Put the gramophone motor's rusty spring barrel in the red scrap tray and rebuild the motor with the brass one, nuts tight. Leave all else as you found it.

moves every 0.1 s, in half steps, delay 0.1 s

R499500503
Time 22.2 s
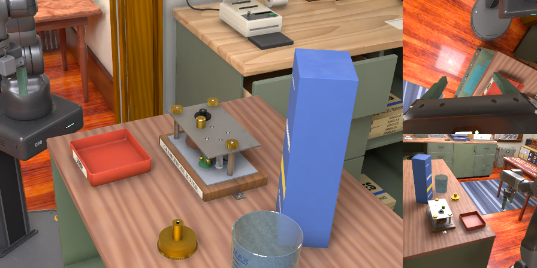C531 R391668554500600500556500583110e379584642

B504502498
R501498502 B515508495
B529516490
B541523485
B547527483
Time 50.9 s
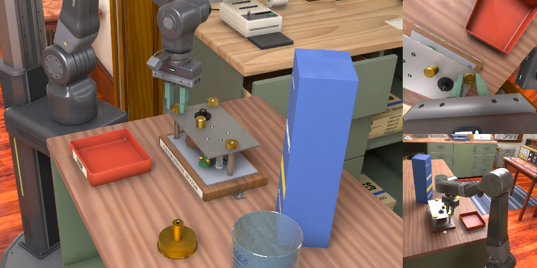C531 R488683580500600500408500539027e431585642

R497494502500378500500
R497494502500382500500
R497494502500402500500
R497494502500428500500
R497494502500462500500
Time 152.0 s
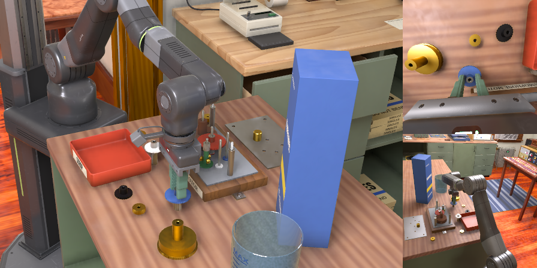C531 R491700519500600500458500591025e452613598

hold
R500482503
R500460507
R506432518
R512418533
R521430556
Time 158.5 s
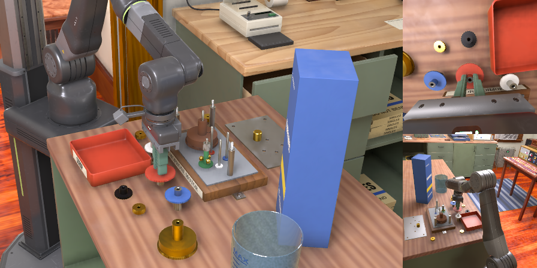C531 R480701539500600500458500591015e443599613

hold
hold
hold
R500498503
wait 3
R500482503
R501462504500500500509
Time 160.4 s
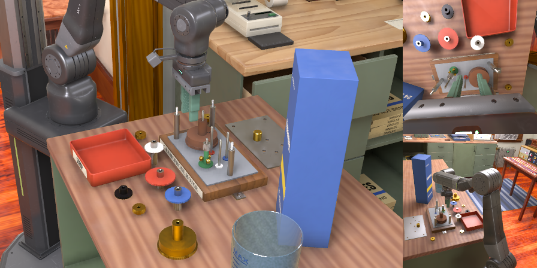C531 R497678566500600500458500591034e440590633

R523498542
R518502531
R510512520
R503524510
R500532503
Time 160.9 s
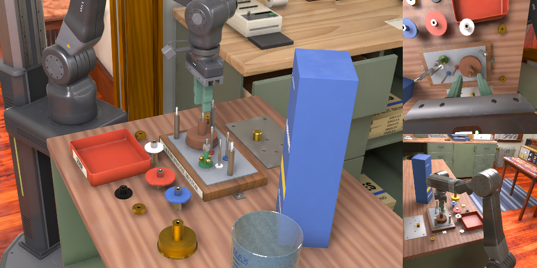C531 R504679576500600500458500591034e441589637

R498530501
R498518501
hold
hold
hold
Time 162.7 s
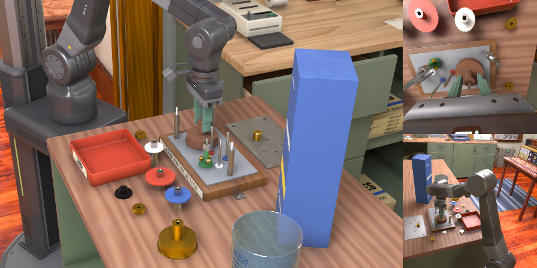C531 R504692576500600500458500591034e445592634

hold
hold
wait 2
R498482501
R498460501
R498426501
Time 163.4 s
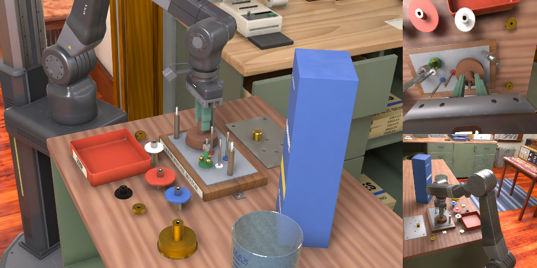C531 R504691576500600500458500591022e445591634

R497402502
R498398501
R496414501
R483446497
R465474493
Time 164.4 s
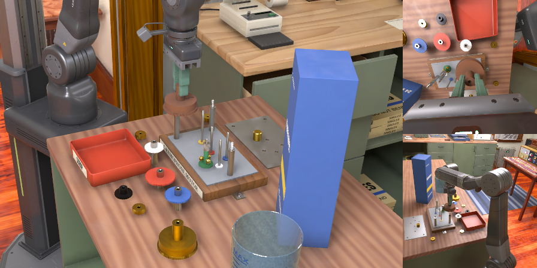C531 R484666571500600500458500591022e427585641

R391498473
R400498474
R410502479
R423526482
R435552486
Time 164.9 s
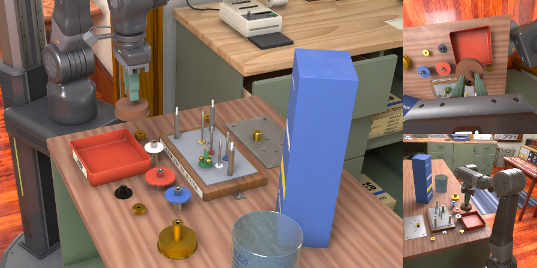C531 R460667564500600500458500591022e419583643

R450574489
R464582492
R478566496
R487542499
R496516501
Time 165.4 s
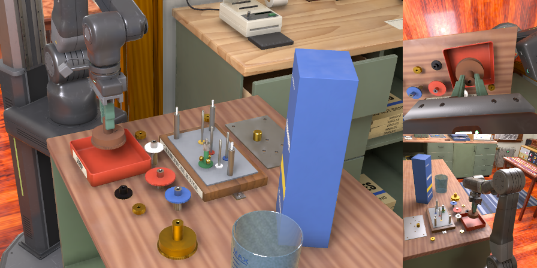C531 R448685561500600500458500591022e420584638

hold
R500496503
hold
hold
hold
hold
R501496502
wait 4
R498498504
R492510506
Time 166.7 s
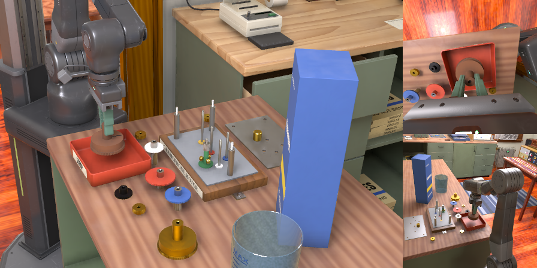C531 R448688561500600500458500591022e420584637

R488524507
R488540504
R491548504
R494538502
R497526502500500500512
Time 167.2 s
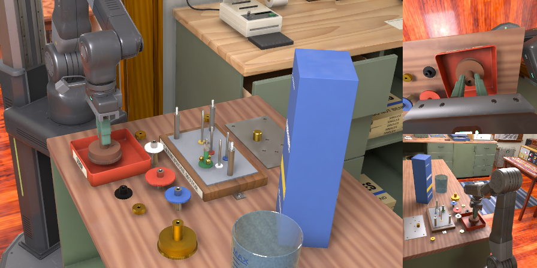C531 R445696562500600500458500591022e422585634

hold
hold
R500500503
hold
hold
hold
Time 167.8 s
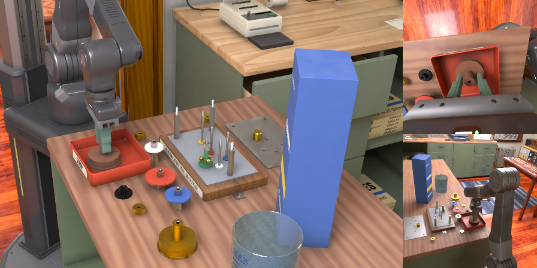C531 R445700562500600500458500591034e423586632

R500488503e498488501
R500472503e498472501
R500458503e500460500
R501456502e500456500
R500464500e502462499
R498480501e502478499
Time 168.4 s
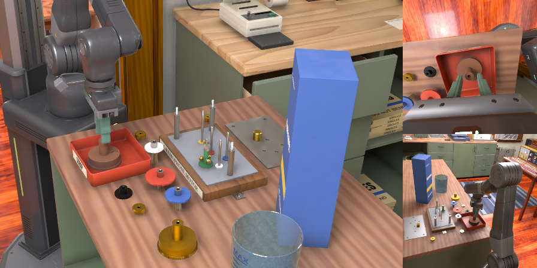C531 R445692562500600500458500591034e422578633

hold
hold
hold
hold
R505488494
R513478483
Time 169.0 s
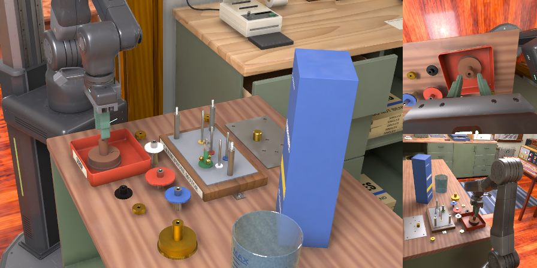C531 R445690562500600500458500591034e423576632

R524480465
R534490448
R547498429
R554500418
R560500412
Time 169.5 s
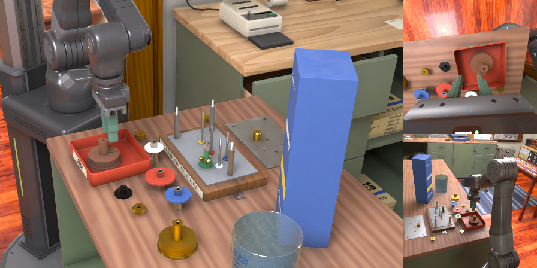C531 R454686548500600500458500591034e430581621

R558498410497500500500
R558498410
R558498410
R558498410
R558498410
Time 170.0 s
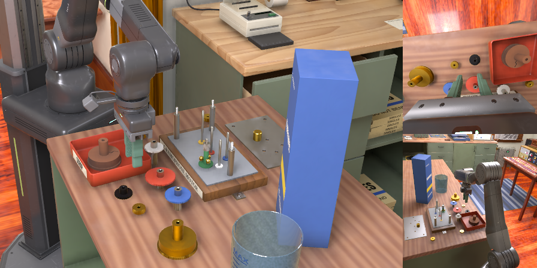C531 R468686526500600500458500591034e439591606

R558498413
R556498417
R551498423
R545496433
R538496443
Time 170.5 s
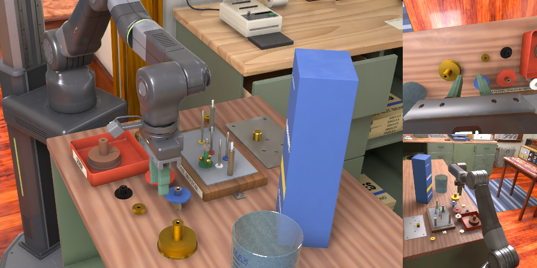C531 R483686503500600500458500591034e450612588

R533500454
R524510465
R518522474
R511526485
R505526494
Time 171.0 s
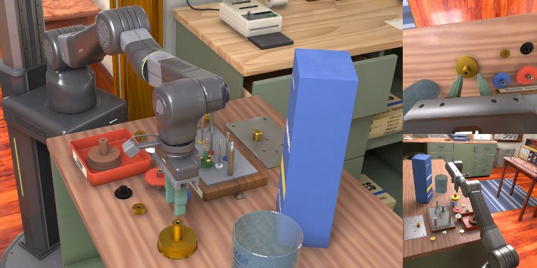C531 R491690490500600500458500591034e458634576

R503514500
R500504503
hold
hold
hold
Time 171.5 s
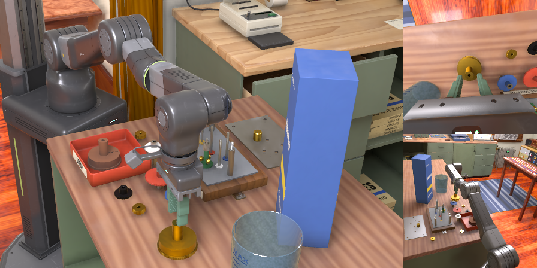C531 R492693489500600500458500591034e458635576

R501506502
R501514502
R501526502
R500532503
R500528503
R500516503
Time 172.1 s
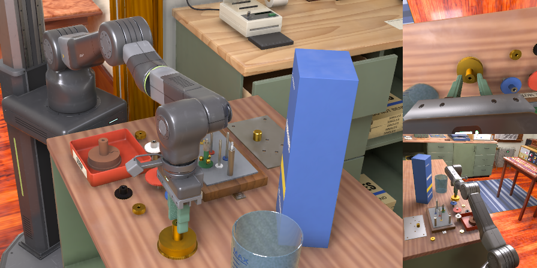C531 R492698489500600500458500591034e458636575

R498506504
hold
hold
R500498503500500500466
hold
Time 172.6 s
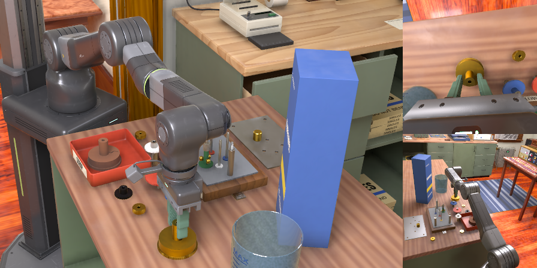C531 R492701489500600500458500591034e458636575

hold
hold
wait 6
R501496504
hold
hold
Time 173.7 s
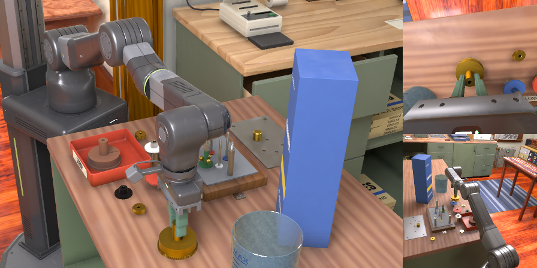C531 R492701489500600500458500591022e458636575

hold
R499480506
R499462508
R501432522
R504408539
R508390561
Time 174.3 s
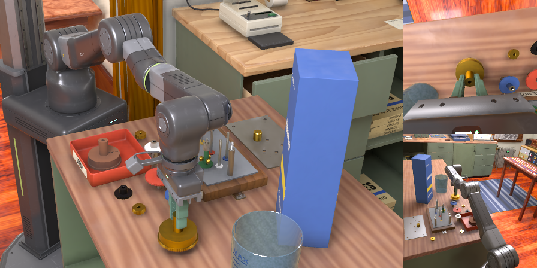C531 R492694490500600500458500591022e458633577

R509394580
R511406596
R512422605
R513450609
R513476609
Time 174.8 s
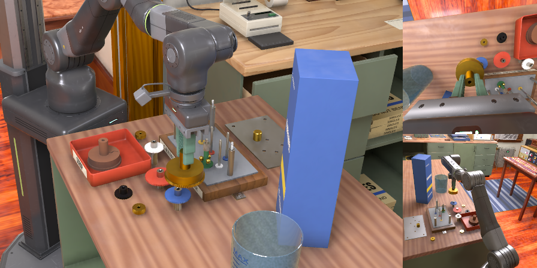C531 R495669511500600499458501591022e454607595

R513490609
R513494609
R513496609
R515496608
R512494605
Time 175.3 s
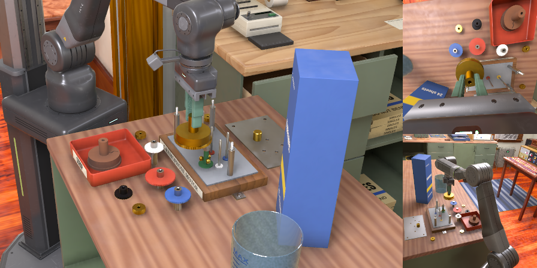C531 R499667540500600499458501591022e449590616

R511496601
R510496592
R509496580
R507496567
R507496557
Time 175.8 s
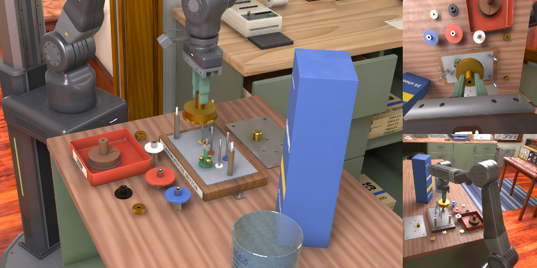C531 R502667565500600499458501591022e443581632

R506496545
R502496533
R500504520
R498508511
R499506506
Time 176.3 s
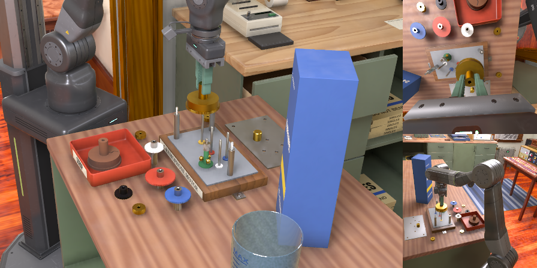C531 R504668576500600500458500591022e441579637

hold
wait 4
R497498500
hold
hold
hold
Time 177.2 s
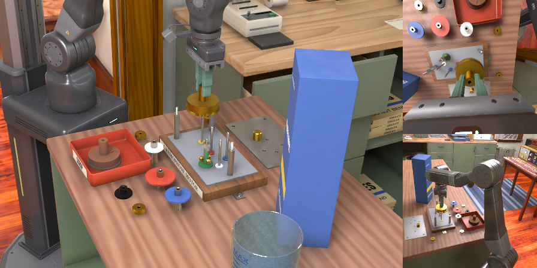C531 R504669576500600500458500591022e441579637

R497498500
R497502500
R497508500
R498512501
R498522501
R497536502
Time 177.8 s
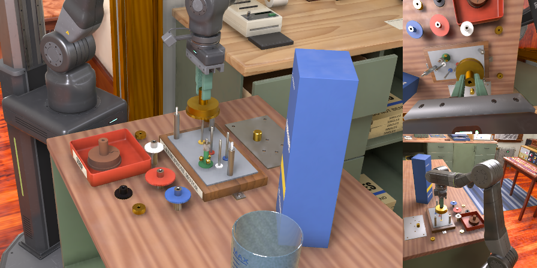C531 R504671576500600500458501591022e442579637

R497544502
R497546502
R497546502
R497546502
R497544502
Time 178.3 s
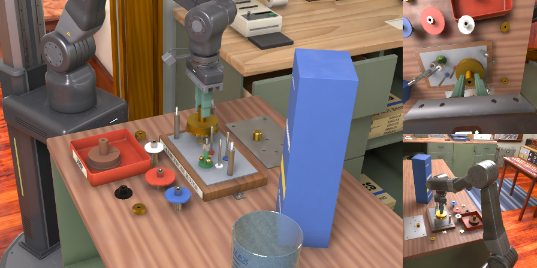C531 R504684576500600499458501591022e445581634

R497538502
R497526502
R497514502
R497504502
hold
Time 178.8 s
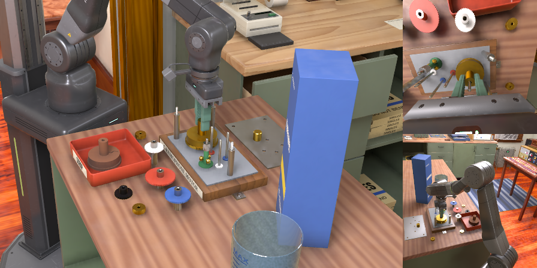C531 R504692576500600500458500591022e449584632

hold
R497500502500500500512
hold
hold
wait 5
R498482501
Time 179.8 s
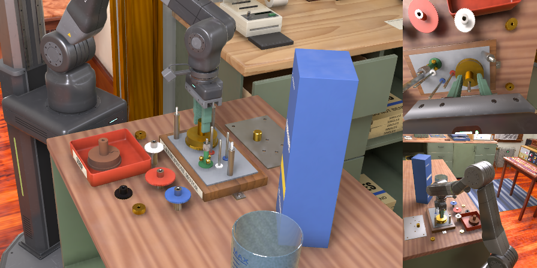C531 R504692576500600500458500591034e449584632

R498462501
R498438501
R496426498502500499491
R491440487
R481466474
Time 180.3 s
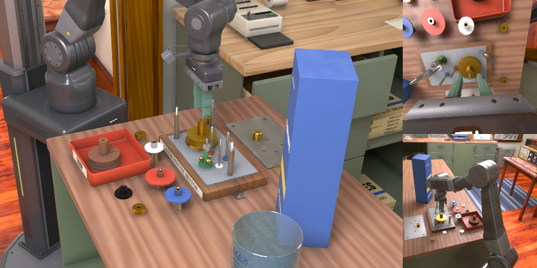C531 R503679575501600500458500591034e445581635

R469486454
R458496436
R449500421
R445500414
R445498418
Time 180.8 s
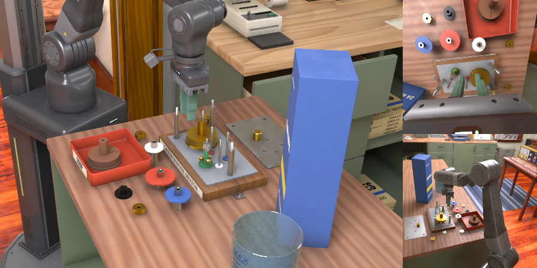C531 R494677559501600501458500591025e442582629

R451506429498500501500
R459526441
R468550449
R475572462
R480580473
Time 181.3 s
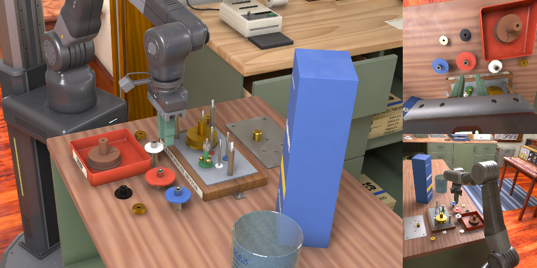C531 R482687541500600500458500591025e443588615

R487566485
R494540492
R496516498
R498504501
hold
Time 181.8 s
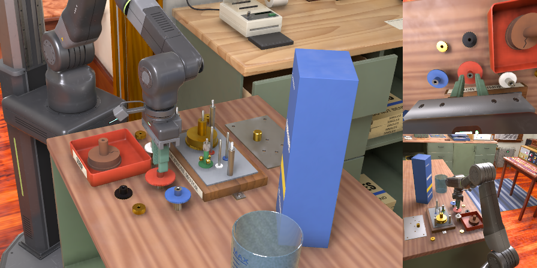C531 R480697538500600500458500591025e445591610

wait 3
R500498503
hold
hold
R500510503
R499520506
R499524506
R500520503
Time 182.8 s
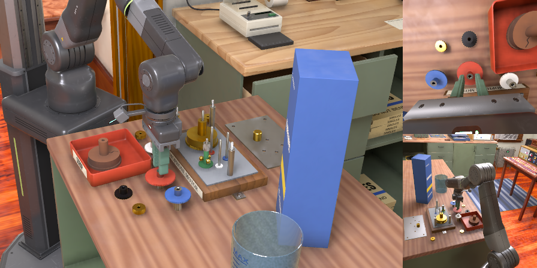C531 R481699539500600500458500591025e446592610

hold
hold
R497498502500500500475
hold
R500500503
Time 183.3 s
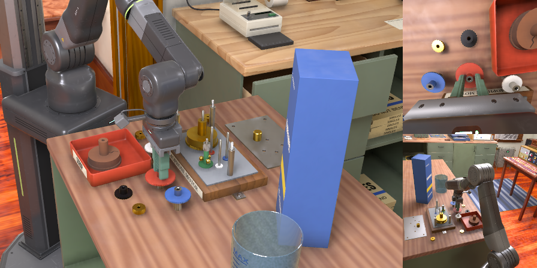C531 R480702539500600500458500591025e447593609

hold
hold
hold
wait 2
R498484501
R500464503
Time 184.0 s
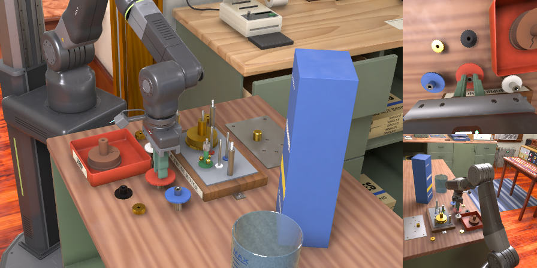C531 R481702539500600500458500591015e447593609

R507434510
R519412519
R534402532
R547404545
R561424557
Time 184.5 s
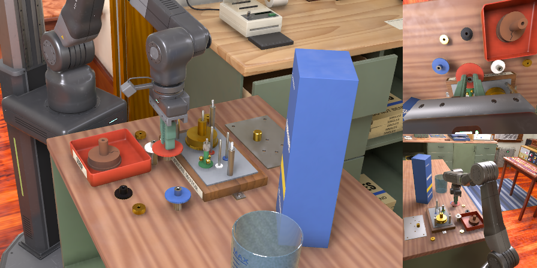C531 R486682543500600500458500591015e444587616

R569448564
R566474561
R559490554
R549500546
R539500541
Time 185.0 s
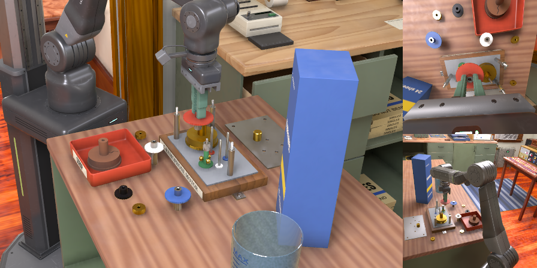C531 R503673558500600500458500591015e446585626

R530498530
R522498523
R513506515
R506512508
hold
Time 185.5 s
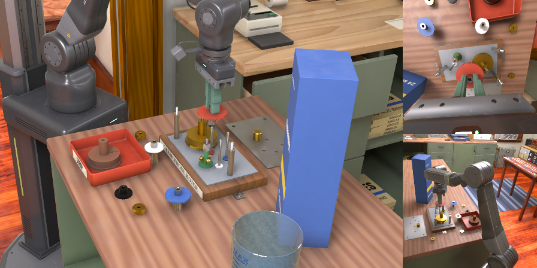C531 R509674565500600500458500591015e449585629

R498502501
R498498501
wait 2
R498502501
R497504500
R497508500
R498514501
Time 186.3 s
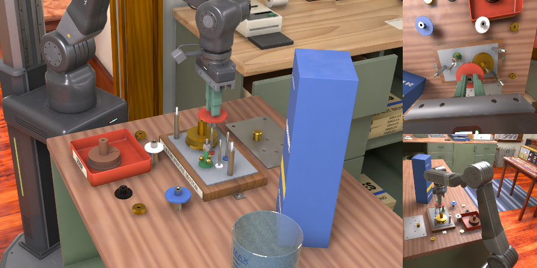C531 R509676564500600500458500591015e450585628

R498528501
R498540501
R498546501
R498548501
R497546502
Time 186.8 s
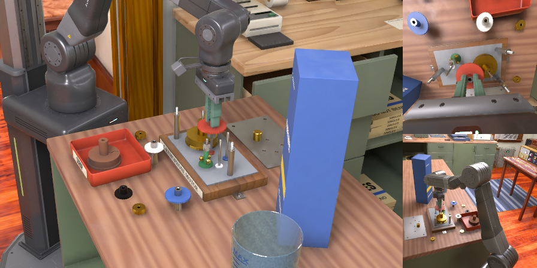C531 R510684564500600500458500591015e452587627

R497540502
R498528501
R498518501
hold
hold
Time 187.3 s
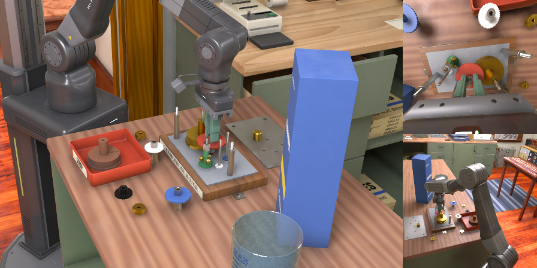C531 R510694564500600500458500591015e455589624

R500500503
hold
hold
R497502502
hold
hold
R497502502500500500510
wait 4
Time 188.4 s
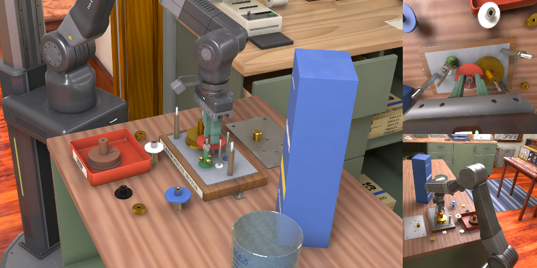C531 R509694565500600500458500591025e455589624

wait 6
R497498500
hold
R498498501
hold
R498496501
R498484501
R498468501
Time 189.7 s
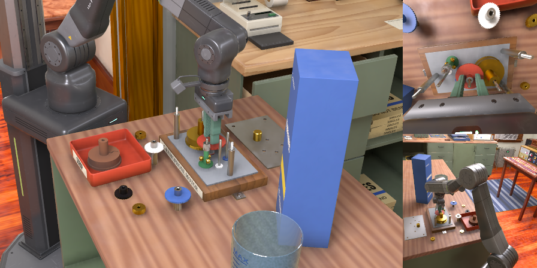C531 R509694564500600500458500591025e455589624

R498452501
R497444500
R494458492
R490478480
R483494460
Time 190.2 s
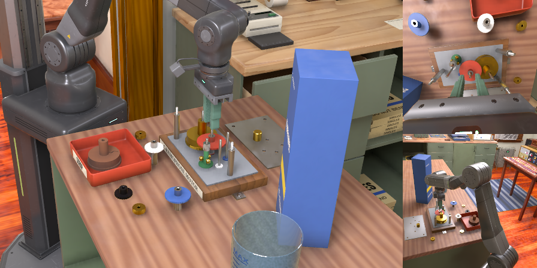C531 R509683563500600500458500591025e452587626

R475498442
R466500423
R464498413
R463500408
R462500411
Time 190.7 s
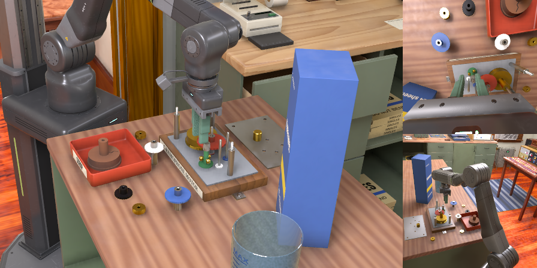C531 R501682542500600500458500591025e452592614

R465498422
R469500431
R475506442
R480516453
R484538465
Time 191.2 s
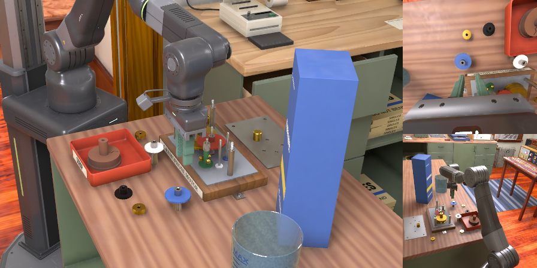C531 R493684524500600501458500591025e452600602

R488554474
R491550484
R495534494
R498514501
hold
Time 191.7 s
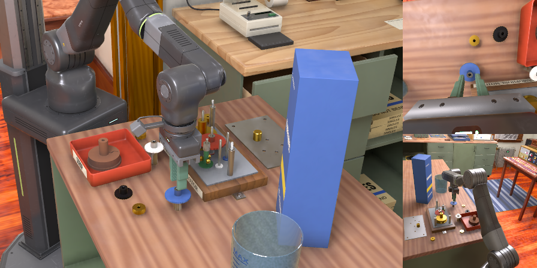C531 R491695519500600500458500591025e453604598

hold
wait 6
R501510504
R501520504
R500524503
R500520503
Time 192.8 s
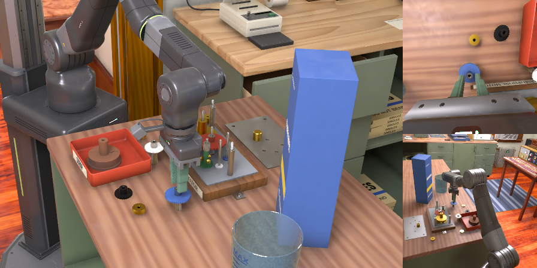C531 R492697519500600500458500591025e454605597

R500512503
hold
hold
R498498501500500500475
hold
R500498503
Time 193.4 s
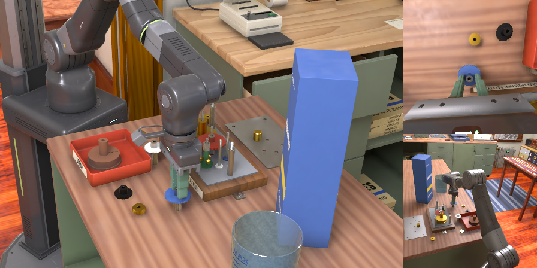C531 R492700519500600500458500591025e454606596

hold
hold
hold
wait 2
R500480503
R503460508
